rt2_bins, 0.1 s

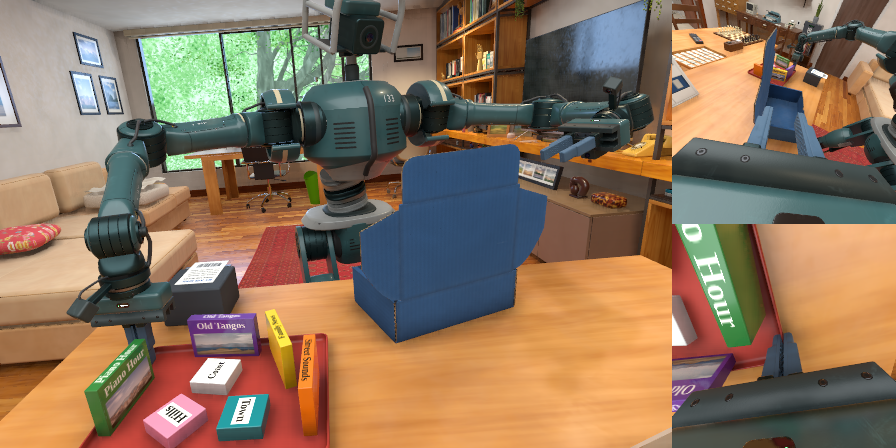R 445 -532 16, 0 0 -100, -25 -97 0, 3. L 470 247 266, 7 -95 -30, -100 -7 1, 32. Base. Camera 1052 -361 377, -92 26 -29, 29 95 -7

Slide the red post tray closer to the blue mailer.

0 128 128 128 129 129 143 255 128 128 128 128 128 128 182 128 128 128
